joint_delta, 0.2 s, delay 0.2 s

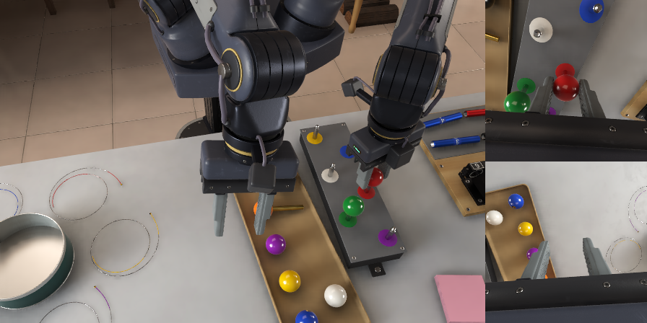R joints -18 40 -21 66 -22 63 21, 630 -261 182, 25 -22 -94, -25 -96 16, 45. L joints -8 61 33 63 -50 79 -128, 579 10 85, 4 4 -100, -11 99 4, 34. Torso joints 429. Camera 870 -350 664, -56 22 -80, 37 93 0

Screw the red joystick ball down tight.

R500499500500500501500500 L524519563497442532129511 T499
